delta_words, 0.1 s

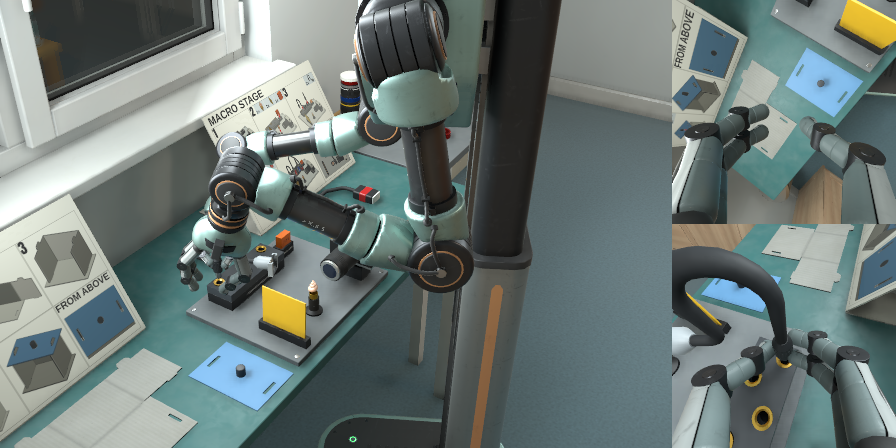R -239 921 1270, -13 65 -75, -99 1 17, 10, tips 0 -16 145, 12 12 146, -12 11 145. L -206 780 1016, -27 94 19, 95 29 -7, 30, tips 0 24 145, 12 -22 147, -12 -23 147. Base. Camera 1744, 0 55 84, 100 0 0

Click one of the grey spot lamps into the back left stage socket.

R down 7 tipright 1 close 10t500524488i500482491m500482492 L right 0t500500499i500500499m500500500 B500500500
